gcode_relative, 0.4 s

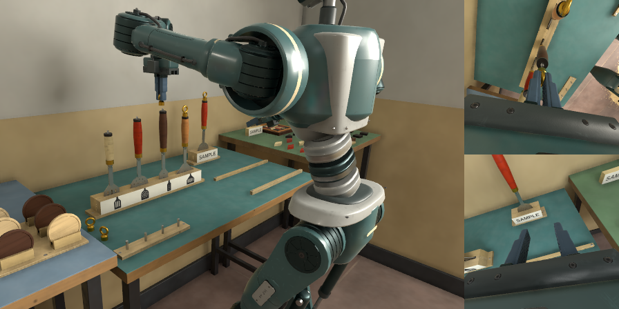R 474 -331 207, 87 -7 -50, -9 -100 0, 42. L 543 83 338, 0 1 -100, -99 -17 0, 6. Base. Camera -373 782 502, 62 -72 -30, -75 -66 4

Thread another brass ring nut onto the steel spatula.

T2 G91 G1 X0.9 Y-5.6 Z-6.1 A0.0 B0.0 C0.0 S0.0
